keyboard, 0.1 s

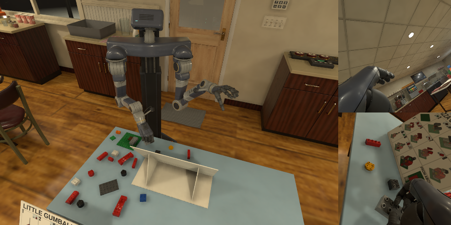R -109 907 862, 0 100 0, 58 0 -81, 7, tips 18 31 107, 18 62 108, 7 44 64, -10 42 57, -22 41 52. L 319 560 814, 33 37 -87, -13 93 35, 96, tips 15 12 123, 21 -106 124, 4 -106 125, -13 -107 122, -28 -104 102. Base. Camera 955, 2 61 79, 100 -3 0

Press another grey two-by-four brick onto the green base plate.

R> r3 x7 ring -1 1 1
